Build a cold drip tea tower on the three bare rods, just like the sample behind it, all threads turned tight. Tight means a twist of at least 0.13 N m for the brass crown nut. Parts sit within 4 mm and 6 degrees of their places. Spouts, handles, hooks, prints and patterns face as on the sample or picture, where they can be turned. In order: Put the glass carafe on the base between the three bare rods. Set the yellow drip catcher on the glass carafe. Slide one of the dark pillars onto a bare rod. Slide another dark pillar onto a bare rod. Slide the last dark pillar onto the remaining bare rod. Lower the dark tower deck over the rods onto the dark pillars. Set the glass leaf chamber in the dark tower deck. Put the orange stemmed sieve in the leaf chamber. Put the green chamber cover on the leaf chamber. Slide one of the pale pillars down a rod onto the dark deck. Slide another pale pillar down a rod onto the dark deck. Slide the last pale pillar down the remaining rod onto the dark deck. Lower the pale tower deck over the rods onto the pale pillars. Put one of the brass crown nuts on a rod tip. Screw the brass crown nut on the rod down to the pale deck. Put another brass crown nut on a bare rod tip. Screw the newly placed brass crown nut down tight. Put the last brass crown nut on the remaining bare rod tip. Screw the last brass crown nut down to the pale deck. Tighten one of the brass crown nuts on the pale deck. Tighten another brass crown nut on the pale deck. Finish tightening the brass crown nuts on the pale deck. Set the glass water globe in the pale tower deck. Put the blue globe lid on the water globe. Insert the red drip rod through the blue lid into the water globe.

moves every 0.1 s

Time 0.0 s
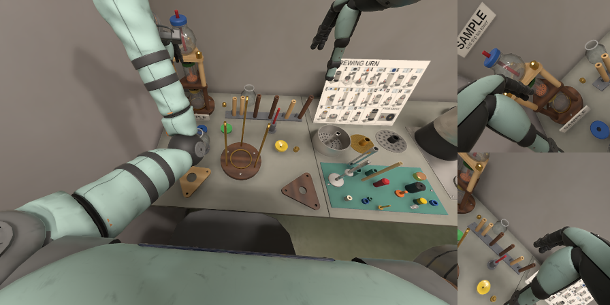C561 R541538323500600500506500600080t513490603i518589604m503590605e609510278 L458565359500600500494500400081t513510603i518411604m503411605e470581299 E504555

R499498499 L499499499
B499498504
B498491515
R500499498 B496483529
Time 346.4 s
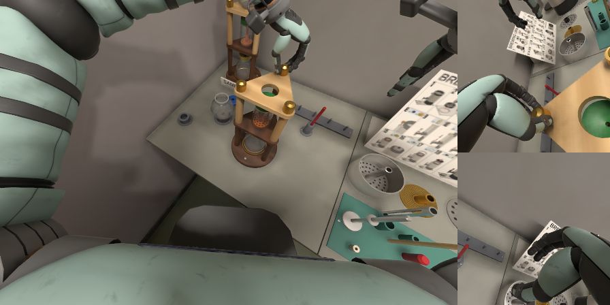C565 R581551313500600500580500560045t512511604i520568605m506568605e618499248 L530559337500600501400500495011t520472603i516444605m500451604e438524312 E504555

L499499498499509500500t490466481i501524490m504516491
hold
Lt488467480i498523490
Lt488466480i494520492
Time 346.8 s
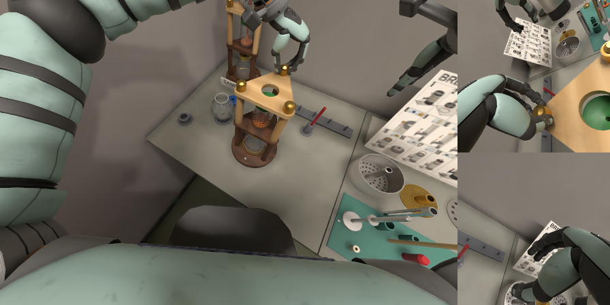C565 R581551313500600500580500560045t512511604i520568605m506568605e617499248 L530559337501600500400501499011t521472603i524447605m502451604e439526312 E504555

Lt491472486i495514494m502514492
Lt495490497i499505499m501504498
Lt500501500i503501500m500499500
Lt499501500i502500500
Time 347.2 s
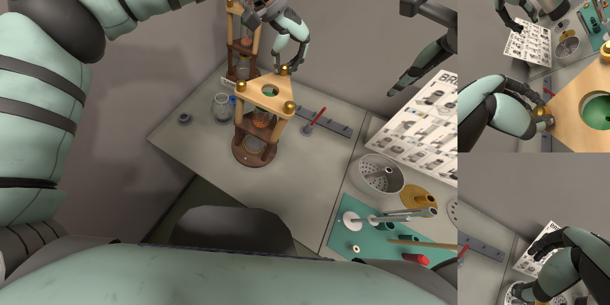C565 R581551313500600500580500560045t512511604i520568605m506568605e617499248 L530559337501600500400501499013t523473603i523445605m502450604e439526312 E504555

Lt499502500i501499500m500498500
Lt499502500i501498500m500498500
Lt498506500i500495499m500493500
Lt493511501i498492500m500487501
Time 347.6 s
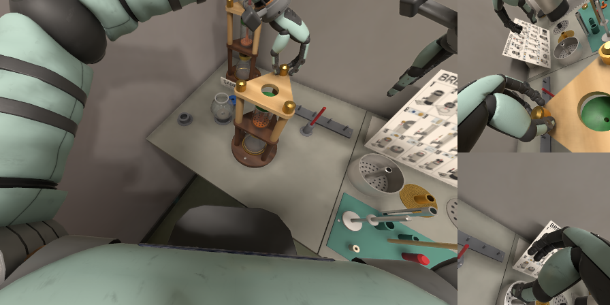C565 R581551313500600500580500560045t512511604i520568605m506568605e617499248 L530559337501600500400501500018t522476603i524443605m502447605e439526313 E504555

L499498498t492509501i497494500m502486500
Li497497500m503492500
Lt496502500m503499500
Li499500500
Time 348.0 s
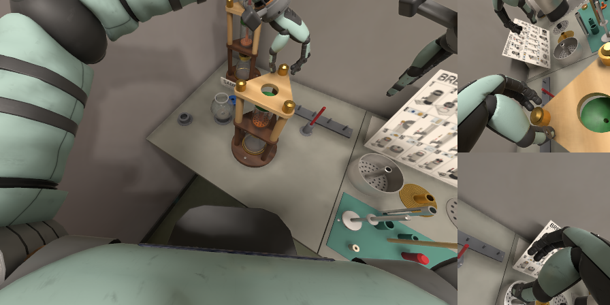C565 R581551313500600500580500560045t512511604i520568605m506568605e617499249 L530559337500600500400500500035t514484604i521437605m505436605e439526313 E504555

L499497499i499500500
L499491498t499500500
L499485498
L499483499
